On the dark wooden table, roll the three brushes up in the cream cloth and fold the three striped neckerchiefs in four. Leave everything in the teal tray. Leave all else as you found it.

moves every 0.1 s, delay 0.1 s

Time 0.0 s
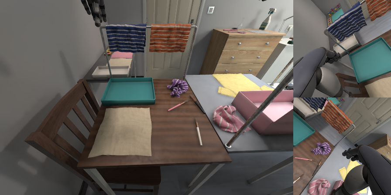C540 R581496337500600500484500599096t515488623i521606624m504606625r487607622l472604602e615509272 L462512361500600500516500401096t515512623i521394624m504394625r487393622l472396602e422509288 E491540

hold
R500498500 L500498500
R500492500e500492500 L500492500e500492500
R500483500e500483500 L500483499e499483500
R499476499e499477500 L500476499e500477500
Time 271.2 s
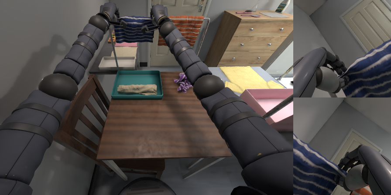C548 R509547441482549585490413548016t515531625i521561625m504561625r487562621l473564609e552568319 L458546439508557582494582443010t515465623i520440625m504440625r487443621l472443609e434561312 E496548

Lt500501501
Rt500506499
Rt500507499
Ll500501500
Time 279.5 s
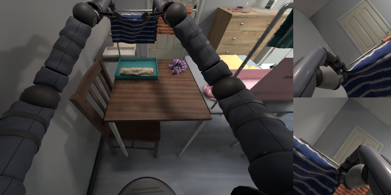C549 R509538418482563575486422562000t514536624i517551625m503549627r488547621l473549609e569569317 L459538418510563577491577437000t516456622i522443625m504446624r488452621l472447609e418568306 E496548

hold
hold
R500502502
hold
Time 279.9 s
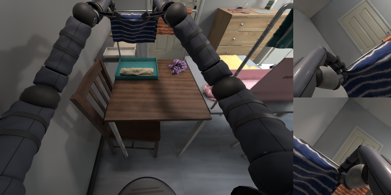C548 R509537418482563576486422561000t514536624i517551625m503549627r488547621l473549609e569569318 L459537418510563577491578437000t516456622i522443625m504446624r488452621l472447609e418569307 E496548

L500500499
hold
hold
hold
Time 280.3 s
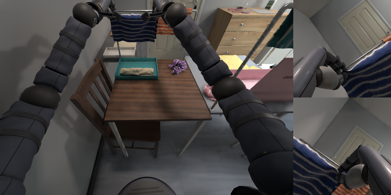C548 R509537419482563576486422561000t514536624i517551625m503549627r488547621l473549609e569569318 L459537418510563577491578437000t516456622i522443625m504446624r488452621l472447609e418569307 E496548

hold
hold
hold
hold
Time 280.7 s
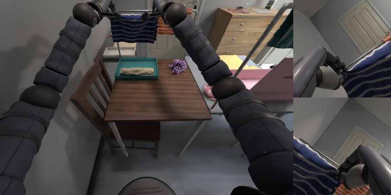C548 R509538419482563576486422561000t514536624i517551625m503549627r488547621l473549609e569569318 L459538418510563577491578437000t516456622i522443625m504446624r488452621l472447609e418569307 E496548

hold
hold
hold
hold
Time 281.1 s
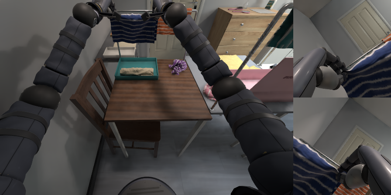C548 R509538419482563576486422561000t514536624i517551625m503549627r488547621l473549609e569569318 L459538418510563577491577437000t516456622i522443625m504446624r488452621l472447609e418569307 E496548

hold
hold
hold
hold
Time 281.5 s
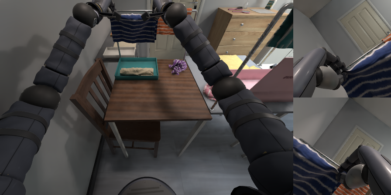C548 R509538419482563576486422561000t514536624i517551625m503549627r488547621l473549609e569569318 L459538418510563577491578437000t516456622i522443625m504446624r488452621l472447609e418569307 E496548

hold
hold
hold
hold
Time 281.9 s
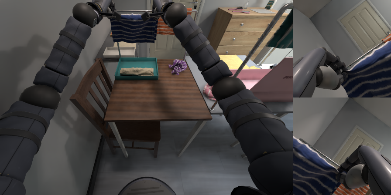C548 R509538419482563576486422561000t514536624i517551625m503549627r488547621l473549609e569569318 L459538418510563577491578437000t516456622i522443625m504446624r488452621l472447609e418569307 E496548

hold
hold
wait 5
R501512498497500499500 L501512498497501500500
R501524497494499499500 L501524497494501501500
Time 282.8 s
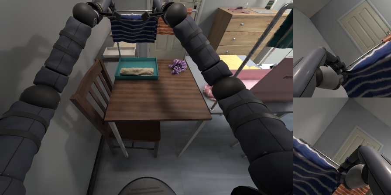C548 R509538418482563575486423562000t514536624i517551625m503549627r488547621l473549609e569569318 L459538418511563577491577437000t516456622i522443625m504446624r488452621l472447609e418569307 E496548

R501531497493499498500 L501531497494501501500
R501530497494499498500 L502530497494502501500
R501530497494499499500 L501530497493502501500
R501529497493500499500 L501528497493502501500
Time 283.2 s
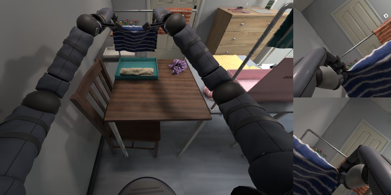C548 R510551417483571569483429568000t514536624i517551625m503549627r488547621l473549609e571574316 L459551417511571570489571430000t516456622i522443625m504446624r488452621l472447609e416573305 E496548

R502530496493500498500 L502530496493501501500
R502530495494500498500 L502531495494500501500
R502532495494500498500e506509496 L503531494494500501500
R501531495494500499500 L503531495493500501500
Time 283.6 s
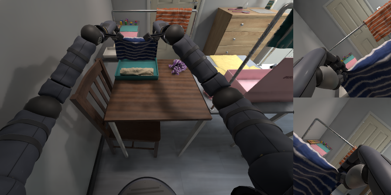C548 R510565415485577562481437575000t514536624i517551625m503549627r488547621l473549609e572578315 L460565415511577563487564424000t516456622i522443625m504446624r488452621l472447609e415578304 E496548

R501530494493500499500 L502531495493500501500
R501531494493500498500 L502531495494500501500
R501531495494500498500 L502530495494500501500e497507496
R501530496494500499500 L502529495494500501500
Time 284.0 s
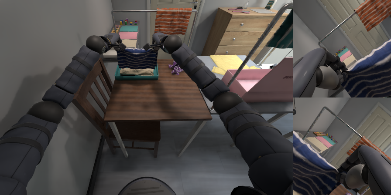C548 R511579412487583554480445581000t514536624i517551625m503549627r488547621l473549609e574583313 L461578412510583555486556418000t516456622i522443625m504446624r488452621l472447609e415582302 E496548

R501524496495500499500 L501525496495500501500
R501519496497500499500 L500520496497500501500
R500517497498500499500 L500516497498500501500
R500517497498500499500 L499516497497500501500
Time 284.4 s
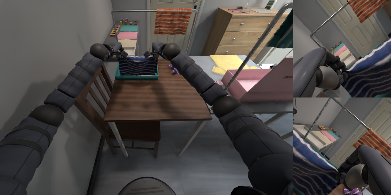C548 R511589410488587549479450584000t514536624i517550625m503549627r488547621l473549609e574586311 L461589410509586550485550415000t516456622i522443625m504446624r488452621l472447609e415585301 E496548

R499516497498500500500 L500517497
R500516497498500500500 L500516497498500500500
R500510498 L500510498
hold
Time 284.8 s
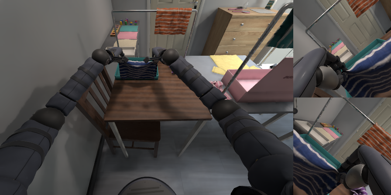C548 R511596409488588546479452585000t514536624i517550625m503549627r488547621l473549609e574590310 L461596409508588547485547413000t516456622i522443625m504446624r488452621l472447609e415588299 E496548

hold
hold
hold
hold
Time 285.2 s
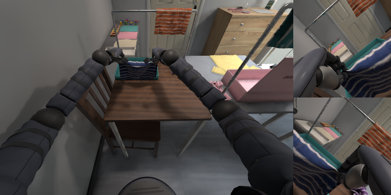C548 R511596409488588546479452585000t514536624i517550625m503549627r488547621l473549609e574590310 L461596409508588547485547413000t516456622i522443625m504446624r488452621l472447609e415588299 E496548

R501499500 L501499500
hold
hold
hold
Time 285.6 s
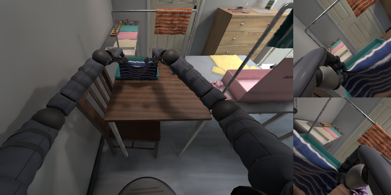C548 R511596409488588546479452585000t514536624i517550625m503549627r488547621l473549609e574590310 L462596409508588547485547413000t516456622i522443625m504446624r488452621l472447609e415588299 E496548

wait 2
R500505499 L499505499
R500511498 L499510498
R501514497 L499513497
R501513497 L499512497
R501512497e504503497 L499513497
